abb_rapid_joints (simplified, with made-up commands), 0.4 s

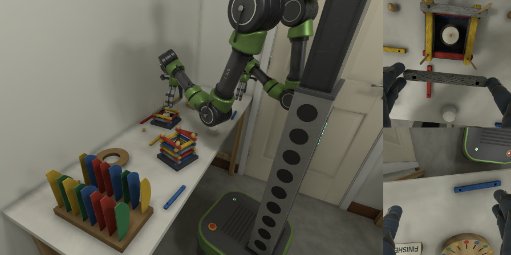R joints 13 -20 136 -36 -95 -125, 322 -345 903, 0 0 -100, -20 98 0, 126, tips 0 -75 145, 12 74 147, -12 74 147. L joints -11 10 110 36 -99 128, 509 74 930, -1 1 -100, 24 -97 -1, 117, tips 0 67 146, 12 -68 147, -12 -67 147. Torso joints 635. Base. Camera -204 877 1381, 52 -70 -50, -78 -62 5
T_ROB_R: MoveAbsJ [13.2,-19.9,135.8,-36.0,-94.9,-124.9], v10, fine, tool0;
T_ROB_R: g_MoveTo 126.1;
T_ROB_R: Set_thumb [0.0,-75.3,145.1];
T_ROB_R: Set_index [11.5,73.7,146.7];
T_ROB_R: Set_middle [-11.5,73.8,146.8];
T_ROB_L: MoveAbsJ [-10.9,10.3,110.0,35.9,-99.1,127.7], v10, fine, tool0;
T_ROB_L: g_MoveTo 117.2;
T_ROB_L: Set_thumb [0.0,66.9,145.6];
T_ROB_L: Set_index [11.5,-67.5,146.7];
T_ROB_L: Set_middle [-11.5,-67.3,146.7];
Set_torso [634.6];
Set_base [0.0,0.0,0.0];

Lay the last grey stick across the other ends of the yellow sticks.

T_ROB_R: Set_thumb [0.0,-75.2,145.1];
T_ROB_R: Set_middle [-11.5,73.7,146.9];
T_ROB_L: MoveAbsJ [-10.5,11.8,107.6,35.9,-98.4,127.1], v30, fine, tool0;
T_ROB_L: g_MoveTo 102.7;
T_ROB_L: Set_thumb [0.0,64.4,146.3];
T_ROB_L: Set_index [11.5,-65.1,147.2];
T_ROB_L: Set_middle [-11.5,-64.2,147.6];
Set_base [0.1,0.0,0.0];
